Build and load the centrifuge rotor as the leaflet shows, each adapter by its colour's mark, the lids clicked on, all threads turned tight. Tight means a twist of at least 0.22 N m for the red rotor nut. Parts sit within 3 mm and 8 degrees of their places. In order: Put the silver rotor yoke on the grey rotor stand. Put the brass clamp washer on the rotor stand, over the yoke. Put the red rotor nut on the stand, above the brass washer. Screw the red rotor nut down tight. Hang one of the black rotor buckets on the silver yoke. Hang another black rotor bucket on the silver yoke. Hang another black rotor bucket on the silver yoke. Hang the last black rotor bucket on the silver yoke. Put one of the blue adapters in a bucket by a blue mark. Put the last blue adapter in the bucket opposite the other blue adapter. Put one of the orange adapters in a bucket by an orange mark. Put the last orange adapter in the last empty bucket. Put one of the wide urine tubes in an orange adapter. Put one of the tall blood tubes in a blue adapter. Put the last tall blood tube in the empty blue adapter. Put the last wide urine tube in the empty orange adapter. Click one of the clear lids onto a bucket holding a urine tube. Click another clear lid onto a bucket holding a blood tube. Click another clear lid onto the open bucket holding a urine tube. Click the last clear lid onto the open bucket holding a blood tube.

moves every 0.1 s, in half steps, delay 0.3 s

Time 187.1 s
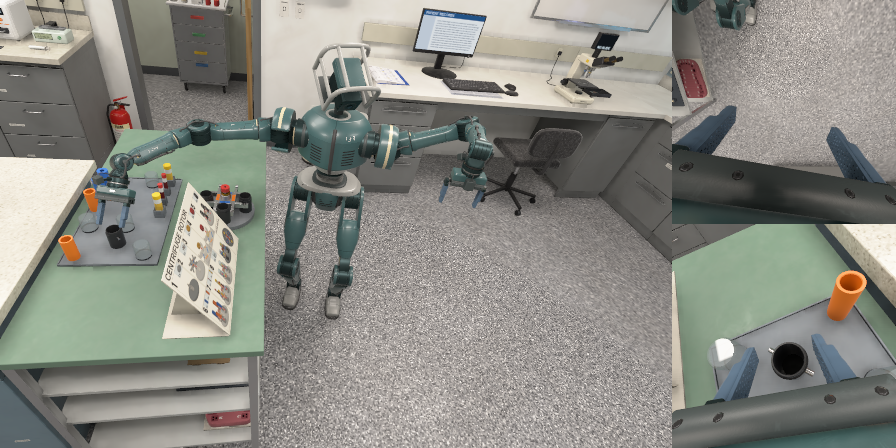C541 R338735484496572431400500507066e391690578 L633692510500600500600500490110e650654582

R500524500500488500500
R501530502500492500500
R499526503
R500518500
hold
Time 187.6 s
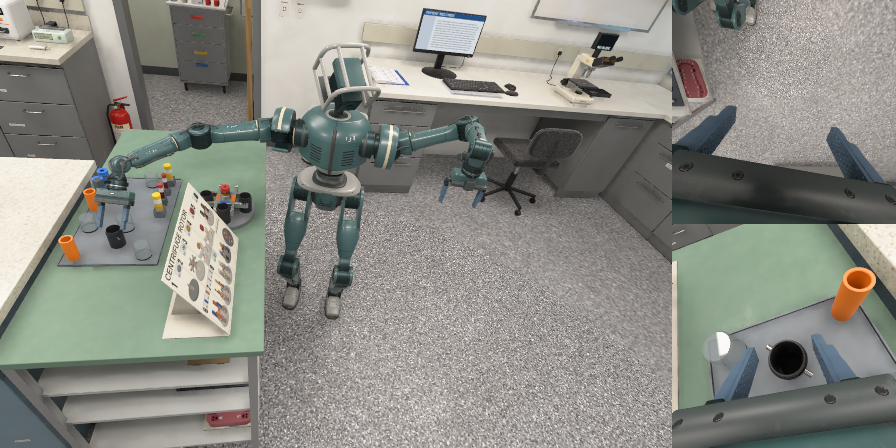C541 R338739484500572431400500500066e392691575 L633692510500600500600500490110e650654582

hold
hold
R500500500500500500460
R500500500500500500460
R500500500500500500460
R500500500500500500460
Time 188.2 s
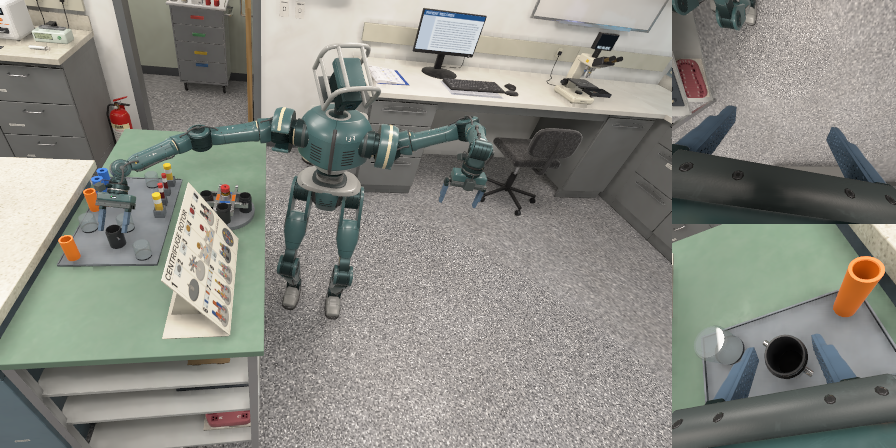C541 R338742484500572431400500499066e392693573 L633692510500600500600500490110e650654582

R500500500500500500490
R500500500500500500490
R500494500500500500490
R500484500
R498470501
R500462500
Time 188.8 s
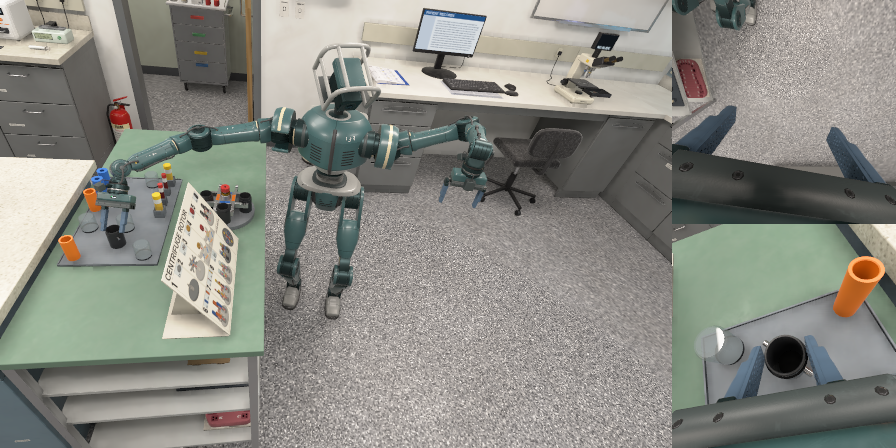C541 R338742484500572431400500499050e393693573 L633692510500600500600500490110e650654582

R500468500
R500484500
R500496500
hold
hold
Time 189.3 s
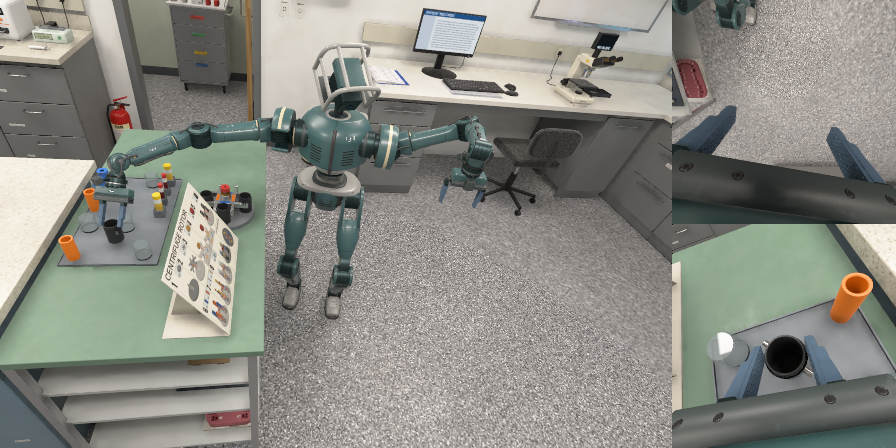C541 R338735484500572431400499499050e392690574 L633692510500600500600500490110e650654582

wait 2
R524492521500494500500e488486546 Le500500500
R548484544500486500500
R564480563499482498500
R572478569499478498500
R575476570499478498500
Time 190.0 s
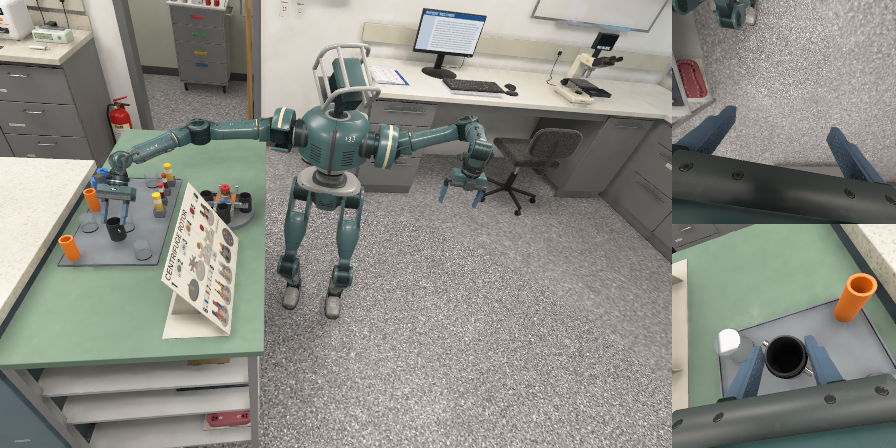C541 R341734487502572431400499496050e391689578 L633692510500600500600500490110e650654582

R578474571501478497500
R578474571501478497500
R579474572500476500500
R576474572500476500500
R576474572501476497500e524510569
